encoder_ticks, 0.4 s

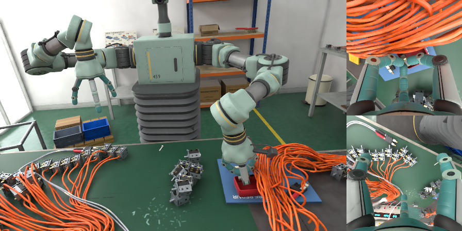R joints 98 46 -70 119 -127 142 112, 400 -212 233, 0 0 -100, 0 100 0, 142, tips 0 -82 147, 71 41 147, -71 41 147. L joints 89 34 -97 75 -135 119 4, 564 287 44, -12 23 -97, 99 6 -11, 6, tips 0 15 132, 7 -5 131, -8 -6 133. Torso joints 251. Base. Camera 1094 165 510, -89 -13 -44, -11 99 -7
3167,2568,1256,3401,606,3660,3326,142,0,-82,147,71,41,147,-71,41,147,3062,2429,948,2902,514,3405,2094,6,0,15,132,7,-5,131,-8,-6,133,251,0,0,2048

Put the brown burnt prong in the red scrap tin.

3167,2568,1256,3401,606,3660,3326,142,0,-82,147,71,41,147,-71,41,147,3062,2429,948,2902,514,3405,2094,18,0,20,132,14,-9,132,-14,-9,133,251,0,0,2048
